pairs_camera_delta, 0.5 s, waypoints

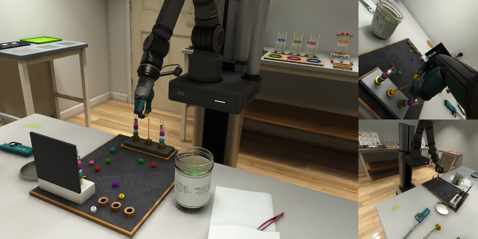R -101 -5 842, -6 94 35, -32 31 -89, 4, tips 14 26 90, 15 49 92, 5 37 58. Base. Camera 1201, 4 -92 -40

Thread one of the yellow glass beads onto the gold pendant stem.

position x=+9 y=-4 z=+16 rotation rx=+0.3 ry=+1.0 rz=+0.2 grip=-3 thumb thumb_x=+0 thumb_y=+1 thumb_z=+0 index index_x=+0 index_y=-2 index_z=-1 middle middle_x=+0 middle_y=+0 middle_z=+0
